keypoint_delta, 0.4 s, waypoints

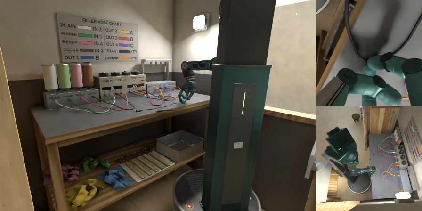R 177 289 1195, -23 94 25, -60 -34 72, 11, tips 0 29 107, 6 3 146, -5 3 146. Base. Camera 298, 0 25 97, 100 -1 0

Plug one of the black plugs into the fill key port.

R561502549505502497496499502t500500499i485492490m513492490 B500500500
